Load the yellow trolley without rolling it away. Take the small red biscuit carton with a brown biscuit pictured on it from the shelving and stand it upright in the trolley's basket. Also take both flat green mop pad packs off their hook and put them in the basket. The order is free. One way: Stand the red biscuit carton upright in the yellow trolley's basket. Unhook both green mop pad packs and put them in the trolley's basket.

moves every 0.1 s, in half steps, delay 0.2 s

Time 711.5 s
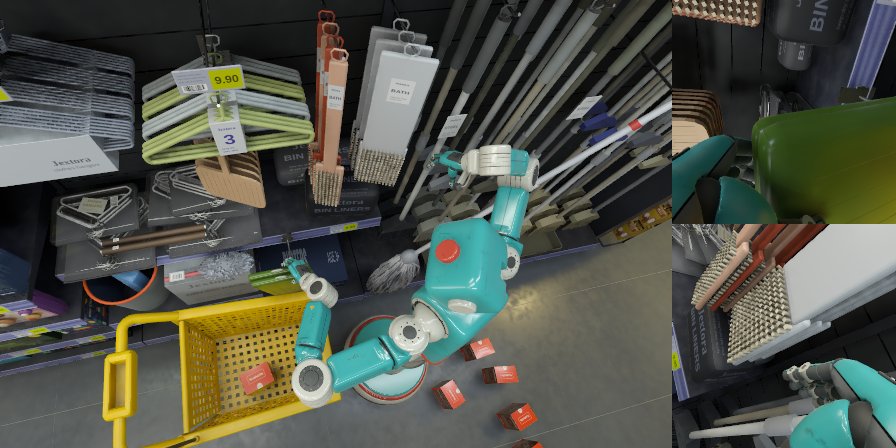C564 R577679373500600500438500578063t510492581i514569582m503570583r492570580l481569568e626677375 L485734327448585504523519404033t510491582i515448583m503448583r492447580l482444572e505701255

L482402476497502501500t502468488
L487412481494504499500
L494434489489508499500
L503456499486514502500
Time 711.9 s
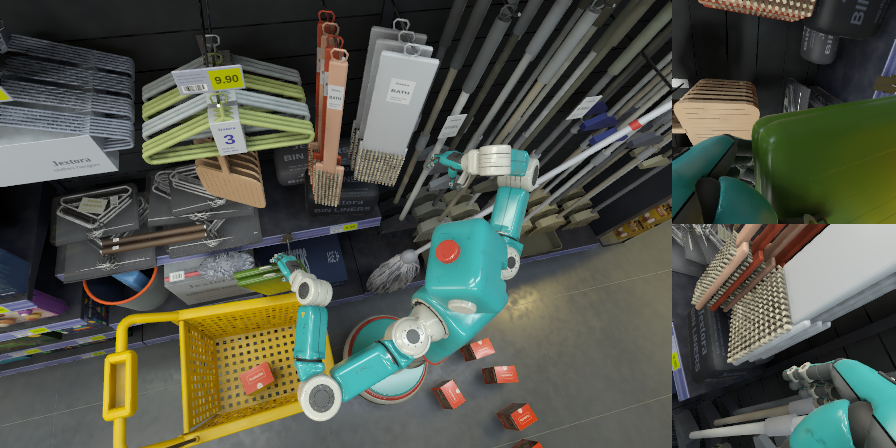C564 R577679373500600500438500578063t510492581i514569582m503570583r492570580l481569568e626677375 L480714322448585503521516404033t511491582i514448583m503448583r492447580l482444572e507698252

L512478508480520504500i499517496
L517496515477524502500
Re497502501 L521504516474526503500e487484532
L523506517472526503500t501468488
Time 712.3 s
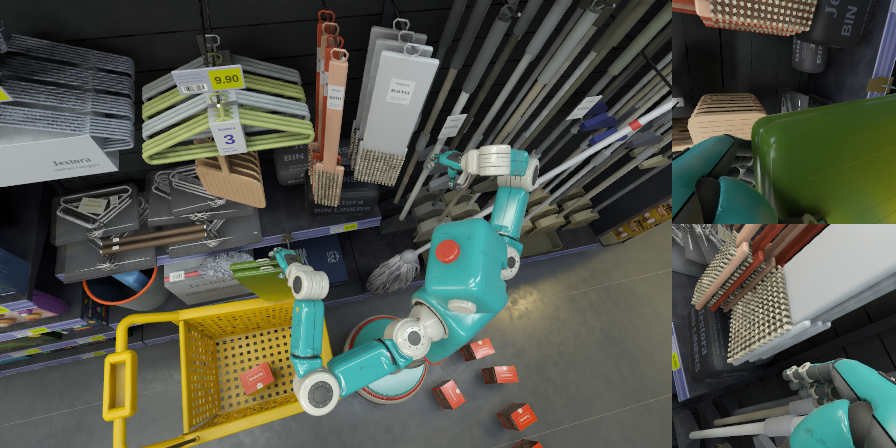C564 R577679373500600500438500578063t510492581i514569582m503570583r492570580l481569568e626677375 L482708323447585498507503400033t511491582i514448583m503448583r492448580l482444572e504696256

L522506519472526503500
L522508519472526503500t500468488
L522508519474526503500m500512496
L523508517474526503500
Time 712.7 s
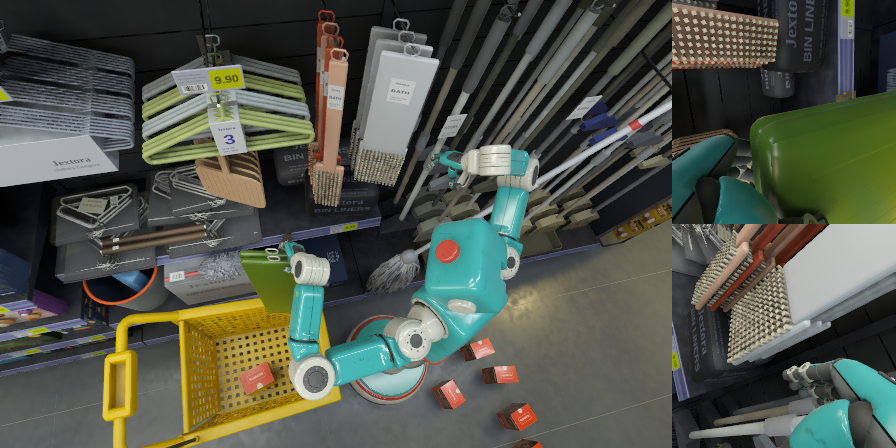C564 R577679373500600500438500578063t510492581i514569582m503570583r492570580l481569568e626677375 L486711327445583491488482402033t512491582i514448583m503448583r492448580l482444572e502693263

L521506516474526503500
L519506516477524502500
L518504513479518501500t499468488
L514502509486512502500
